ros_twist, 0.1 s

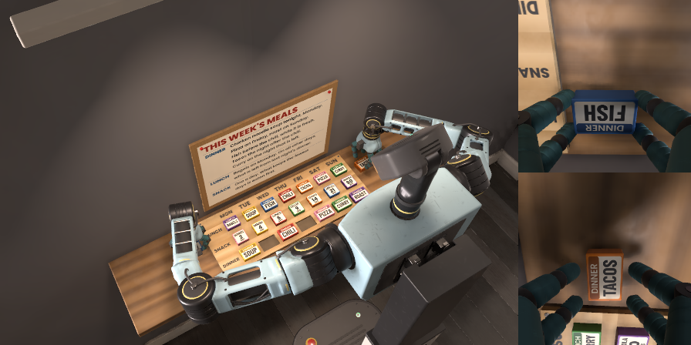R 442 -257 45, 0 0 -100, -100 -7 0, 44, tips 19 -30 131, 19 30 131, -19 30 131, -19 -30 131. L 435 433 51, 4 0 -100, 1 100 0, 54, tips 19 35 131, 19 -35 131, -19 -35 131, -19 35 131. Base. Camera -305 565 1461, 51 -27 -82, -50 -87 -3

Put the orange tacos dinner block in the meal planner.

right_twist: {linear: {x: -0.001, y: 0.005, z: -0.027}, angular: {x: 0.00, y: 0.00, z: 0.00}}
right_gripper: {position: 0.046}
right_thumb: {thumb_x: 0.000, thumb_y: 0.000, thumb_z: 0.000}
right_index: {index_x: 0.000, index_y: 0.000, index_z: 0.000}
right_middle: {middle_x: 0.000, middle_y: 0.000, middle_z: 0.000}
right_ring: {ring_x: 0.000, ring_y: 0.000, ring_z: 0.000}
left_twist: {linear: {x: 0.005, y: 0.001, z: -0.050}, angular: {x: 0.00, y: 0.00, z: 0.00}}
left_gripper: {position: 0.040}
left_thumb: {thumb_x: 0.000, thumb_y: 0.000, thumb_z: 0.000}
left_index: {index_x: 0.000, index_y: 0.000, index_z: 0.000}
left_middle: {middle_x: 0.000, middle_y: 0.000, middle_z: 0.000}
left_ring: {ring_x: 0.000, ring_y: 0.000, ring_z: 0.000}
cmd_vel: {linear: {x: 0.000, y: 0.000}, angular: {z: 0.00}}
